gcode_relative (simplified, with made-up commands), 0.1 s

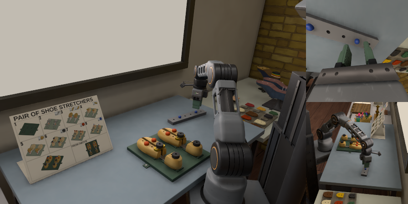R 107 -553 66, 0 0 -100, -34 -94 0, 35. Base. Camera 306 690 600, 3 -92 -40, -100 -6 5

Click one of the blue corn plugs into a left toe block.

G91 G1 X-0.1 Y-0.3 Z-0.7 A0.1 B-0.1 C-0.6 S35.1
